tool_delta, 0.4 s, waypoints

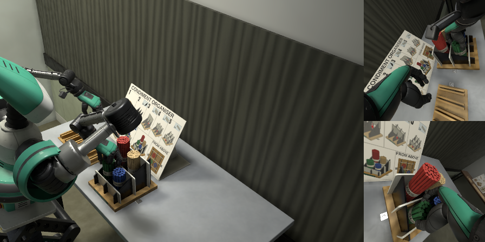R -263 1064 1228, 0 100 -1, 99 0 -15, 46, tips 15 13 125, 24 73 125, 6 75 125, -10 43 55, -22 42 51. L -364 991 1434, 0 100 -1, -99 0 14, 26, tips 15 -27 124, 24 -67 125, 6 -67 125, -10 -40 66, -22 -39 60. Base. Camera 1194, 2 56 82, 100 -4 0

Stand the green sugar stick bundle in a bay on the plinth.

R500500501500500500508t500496500i500504500m500504500r500499500l501500501 L500500500500500500501t500500500m500500500r500500500l501500499 B500500500
